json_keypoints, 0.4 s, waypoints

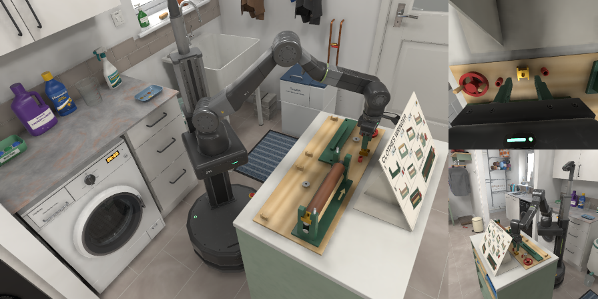R 403 569 73, 0 0 -100, 56 -83 0, 46. Base. Camera 1128 -175 937, -74 15 -66, 33 93 -15
{"arm": {"points": [402.8, 569.3, 193.4, 384.8, 596.5, 73.4, 421.7, 542.3, 73.5]}, "base": [0.0, 0.0, 0.000]}

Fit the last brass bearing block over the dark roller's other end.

{"arm": {"points": [402.7, 569.8, 154.8, 384.6, 596.9, 34.7, 421.5, 542.8, 34.8]}}
